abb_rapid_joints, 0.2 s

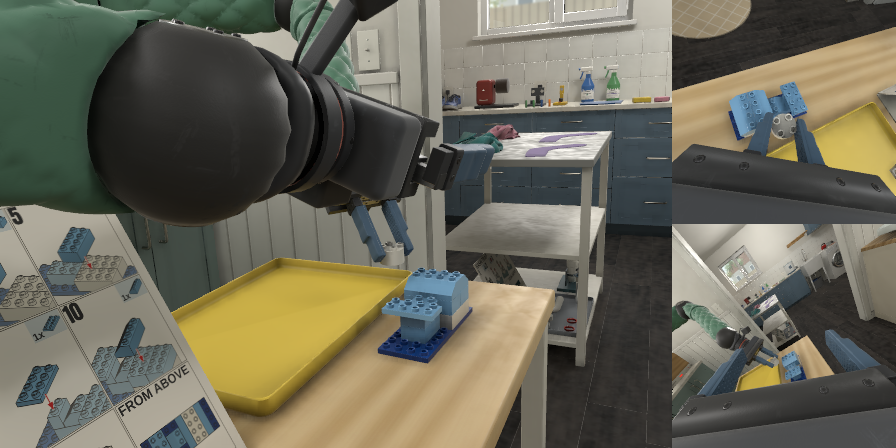R joints 82 68 -98 99 4 35 -86, 826 -321 276, 40 91 -12, 85 -41 -33, 110. L joints 94 30 -117 106 -125 29 44, 786 -56 105, 38 -53 -76, -81 -58 0, 30. Torso joints 722. Base. Camera 851 -747 314, -19 95 -24, 98 17 -7
T_ROB_R: MoveAbsJ [82.4,68.0,-97.9,99.0,3.5,34.7,-86.3], vmax, fine, tool0;
T_ROB_R: g_MoveTo 110.0;
T_ROB_L: MoveAbsJ [93.6,30.2,-117.3,106.2,-124.9,29.1,44.0], vmax, fine, tool0;
T_ROB_L: g_MoveTo 30.5;
Set_torso [721.8];
Set_base [0.0,0.0,0.0];

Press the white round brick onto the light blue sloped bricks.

T_ROB_R: MoveAbsJ [82.9,68.1,-98.0,99.2,3.3,34.6,-85.8], vmax, fine, tool0;
T_ROB_L: MoveAbsJ [95.0,28.8,-118.5,101.3,-120.1,27.1,41.5], vmax, fine, tool0;
T_ROB_L: g_MoveTo 21.1;
Set_torso [717.5];
Set_base [-0.1,0.1,0.0];
